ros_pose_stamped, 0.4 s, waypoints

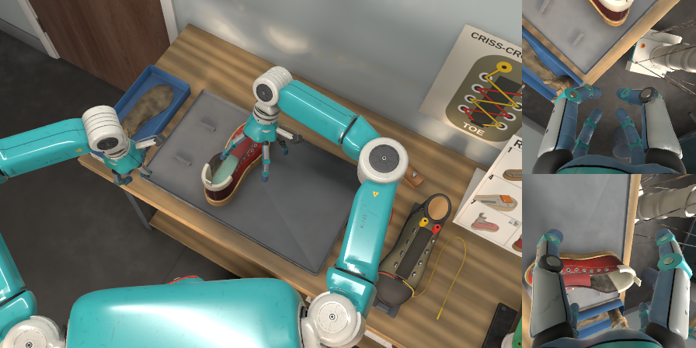R 478 -155 206, -30 21 -93, -15 95 26, 126, tips 0 -80 119, 80 0 119, 0 80 119, -80 0 119. L 437 128 250, 5 -7 -100, -55 -84 4, 33, tips 0 23 122, 23 0 123, 0 -23 123, -23 0 123. Base. Camera -88 -116 1343, 41 -4 -91, -8 -100 1
right_pose: {position: {x: 0.4785, y: -0.1551, z: 0.2056}, orientation: {x: 0.097, y: -0.978, z: -0.121, w: 0.141}}
right_gripper: {position: 0.1261}
right_thumb: {thumb_x: 0.0000, thumb_y: -0.0797, thumb_z: 0.1191}
right_index: {index_x: 0.0800, index_y: 0.0000, index_z: 0.1189}
right_middle: {middle_x: 0.0000, middle_y: 0.0804, middle_z: 0.1190}
right_ring: {ring_x: -0.0801, ring_y: 0.0000, ring_z: 0.1186}
left_pose: {position: {x: 0.4372, y: 0.1284, z: 0.2502}, orientation: {x: 0.958, y: -0.285, z: 0.032, w: 0.028}}
left_gripper: {position: 0.0329}
left_thumb: {thumb_x: 0.0000, thumb_y: 0.0228, thumb_z: 0.1224}
left_index: {index_x: 0.0235, index_y: 0.0000, index_z: 0.1227}
left_middle: {middle_x: 0.0000, middle_y: -0.0235, middle_z: 0.1226}
left_ring: {ring_x: -0.0232, ring_y: 0.0000, ring_z: 0.1230}
base: {forward: 0.0000, left: 0.0000, turn_left: 0.000}

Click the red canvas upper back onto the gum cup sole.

right_pose: {position: {x: 0.4155, y: -0.2151, z: 0.2359}, orientation: {x: 0.097, y: -0.977, z: -0.121, w: 0.144}}
right_thumb: {thumb_x: 0.0000, thumb_y: -0.0796, thumb_z: 0.1192}
right_index: {index_x: 0.0807, index_y: 0.0000, index_z: 0.1192}
right_middle: {middle_x: 0.0000, middle_y: 0.0800, middle_z: 0.1191}
right_ring: {ring_x: -0.0806, ring_y: 0.0000, ring_z: 0.1188}
left_gripper: {position: 0.0332}
left_thumb: {thumb_x: 0.0000, thumb_y: 0.0229, thumb_z: 0.1224}
left_index: {index_x: 0.0236, index_y: 0.0000, index_z: 0.1226}
left_middle: {middle_x: 0.0000, middle_y: -0.0242, middle_z: 0.1226}
left_ring: {ring_x: -0.0227, ring_y: 0.0000, ring_z: 0.1229}
